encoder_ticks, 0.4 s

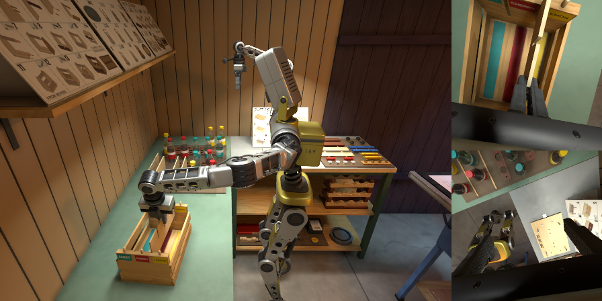R joints 6 139 21 89 -38 111 -165, 301 -356 510, 0 0 -100, 0 -100 0, 110. L joints 109 58 -122 59 -59 82 -94, 501 452 182, 1 -25 -97, -100 -3 0, 5. Torso joints 470. Base. Camera 171 1119 826, 12 -88 -45, -99 -14 0
2119,3624,2285,3057,1614,3308,176,110,3289,2711,657,2717,1380,2986,982,5,470,0,0,2048

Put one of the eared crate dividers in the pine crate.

2119,3624,2285,3057,1614,3308,176,110,3277,2713,660,2717,1383,2976,978,0,470,0,0,2048
